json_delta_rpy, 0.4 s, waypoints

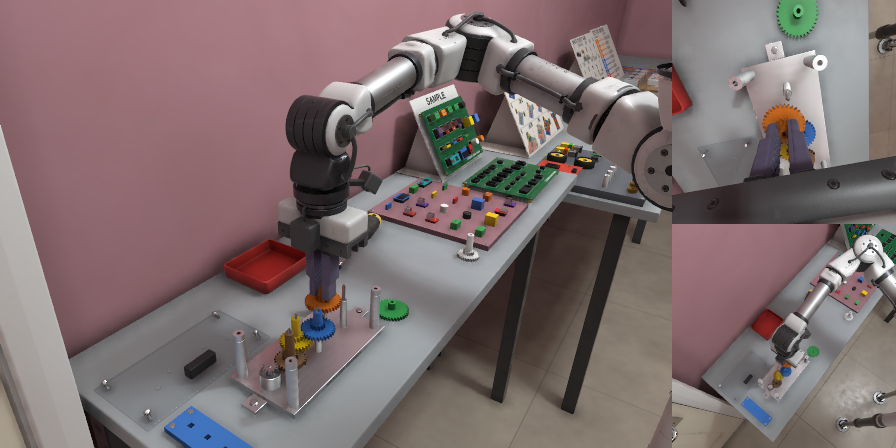R 499 367 889, 0 -1 -100, -95 -33 0, 10. Base. Camera 12 692 1275, 73 -52 -44, -58 -82 1

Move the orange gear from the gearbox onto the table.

{"arm": {"position": {"x": 30.0, "y": 10.7, "z": 46.0}, "rotation": {"roll": -0.1, "pitch": 0.1, "yaw": 0.0}, "grip": 0.00}}
